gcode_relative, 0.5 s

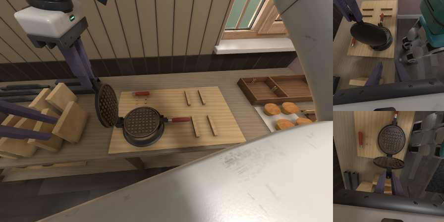R 469 110 320, 4 17 -98, -97 24 1, 19. L 396 257 239, -2 -50 -87, -100 4 0, 45. Base. Head -19 54. Camera 140 -24 534, 55 -19 -81, -32 -95 0

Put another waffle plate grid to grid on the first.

T1 G91 G1 X0.4 Y-0.3 Z-11.1 A0.0 B0.0 C0.0 S0.0
